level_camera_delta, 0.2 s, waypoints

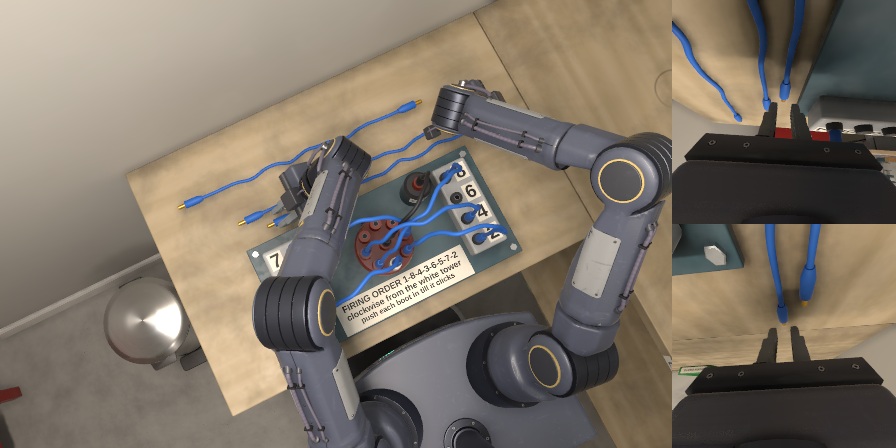R 325 1092 405, 55 79 27, -44 0 90, 19. L -108 1092 191, -55 79 -27, 45 0 -89, 19. Base. Camera 1138, 0 99 16, 100 0 0

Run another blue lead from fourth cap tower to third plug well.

R500500499500500500500 L500501500500500500500 B500500500
